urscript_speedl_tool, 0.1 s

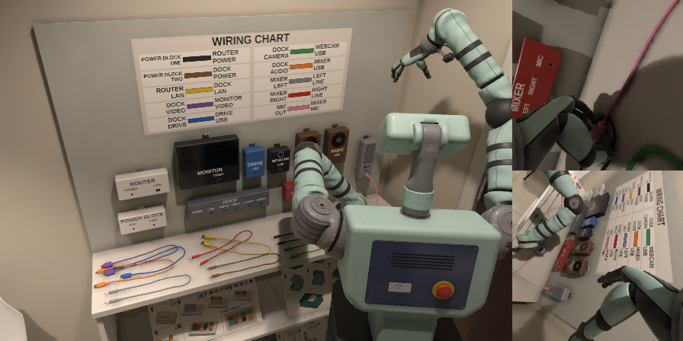R 501 316 1203, 33 85 42, -92 18 34, 81, tips 13 -10 103, 18 89 104, 3 90 105. L 291 920 1205, -35 94 -6, 19 0 -98, 11, tips 14 -23 91, 14 -57 91, 5 -37 62. Base. Camera 921, 0 48 88, 100 -1 0

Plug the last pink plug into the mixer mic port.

speedl(in_tool([0.000, 0.000, 0.000, 0.00, 0.00, 0.00]), a=5) # right
rq_move(0) # right
set_thumb([0.000, 0.000, 0.000]) # right
set_index([0.000, 0.000, 0.000]) # right
set_middle([0.000, 0.000, 0.000]) # right
speedl(in_tool([0.000, 0.000, 0.000, 0.00, 0.00, 0.00]), a=5) # left
rq_move(226) # left
set_thumb([0.003, -0.025, -0.001]) # left
set_index([0.001, 0.014, 0.006]) # left
set_middle([0.000, 0.000, 0.000]) # left
set_base([0.000, 0.000, 0.00])
